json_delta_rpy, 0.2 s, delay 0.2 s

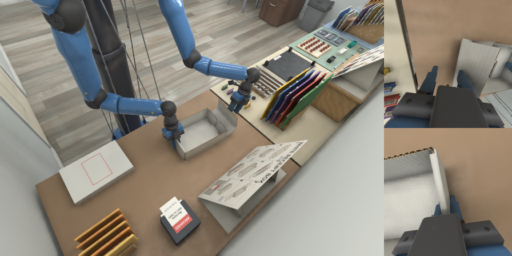R 405 -91 23, 31 -11 -95, -35 -94 -1, 14. L 528 243 84, -5 -32 -95, -36 -88 31, 50. Base. Camera 735 -501 914, -31 50 -81, 80 60 7

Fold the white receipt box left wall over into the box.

{"right": {"grip": 0.11}, "left": {"position": {"x": -7.0, "y": -19.2, "z": 3.2}, "rotation": {"roll": -4.4, "pitch": 0.2, "yaw": -0.5}, "grip": 0.80}}
